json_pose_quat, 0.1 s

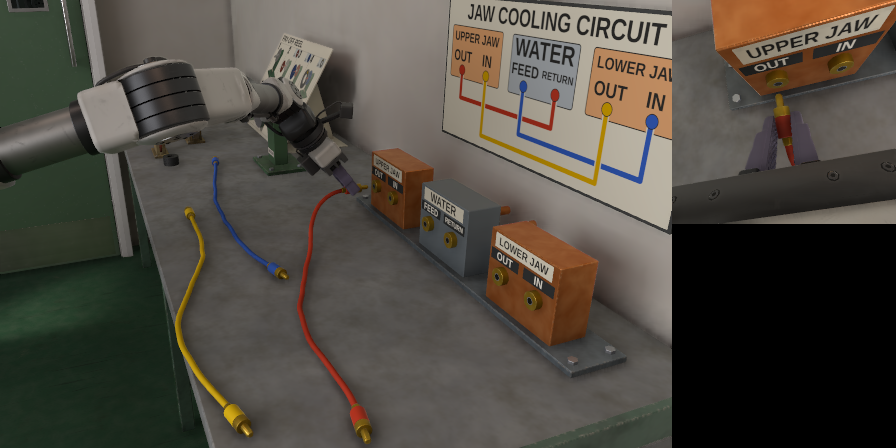R 873 357 930, 59 14 -80, 23 -97 0, 16. Base. Camera 693 -759 1334, 12 91 -39, 99 -14 -1
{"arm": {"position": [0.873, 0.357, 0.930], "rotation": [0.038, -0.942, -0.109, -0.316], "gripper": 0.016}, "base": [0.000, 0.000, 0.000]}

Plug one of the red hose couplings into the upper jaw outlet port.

{"arm": {"position": [0.881, 0.357, 0.929], "gripper": 0.000}}
